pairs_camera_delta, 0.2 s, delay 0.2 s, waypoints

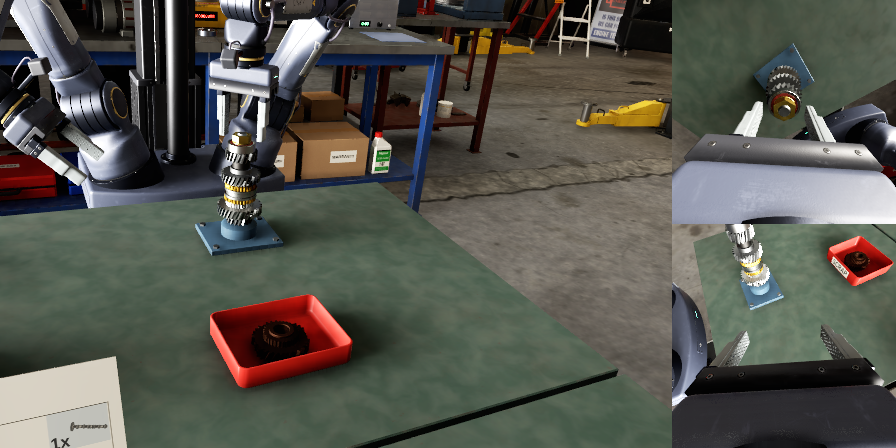R -413 -100 1039, 70 61 37, 9 44 -89, 105. L -167 -166 1123, -10 90 43, -96 -19 18, 60. Base. Camera 1362, 10 -90 -43

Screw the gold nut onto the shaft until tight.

R: position x=+0 y=+0 z=+0 rotation rx=+0.2 ry=+0.2 rz=+0.3 | L: position x=+14 y=-44 z=+1 rotation rx=+0.3 ry=-5.5 rz=-2.5 | base forward=+0 left=+0 turn_left=+0.0
